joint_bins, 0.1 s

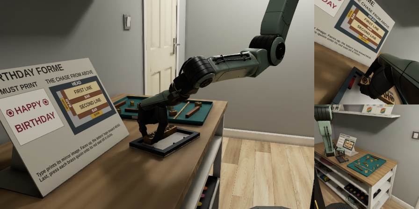R joints -71 19 70 -45 -80 82, 404 483 35, 14 -1 -99, 98 -11 15, 14, tips 19 33 148, 20 78 150, 9 54 75, -13 52 67. Torso joints 725. Base. Camera -53 1205 349, 50 -83 -24, -86 -51 0

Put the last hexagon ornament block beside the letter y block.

128 128 128 128 128 128 32 128 128 128 128 128 128 128 128 128 128 128 128 128 128 128 128
